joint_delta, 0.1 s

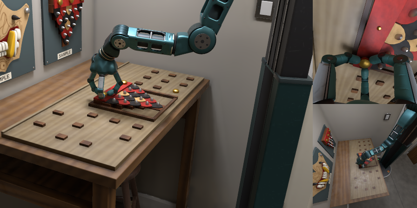R joints 0 11 83 -23 -61 -142, 502 -37 49, 0 0 -100, -84 54 0, 26, tips 0 -21 137, 18 10 137, -19 11 136. Torso joints 829. Base. Camera 336 1295 601, -2 -92 -39, -100 -1 7

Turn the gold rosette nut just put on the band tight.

R515490511564536389497t500498500i499499500m504498500 B500500500
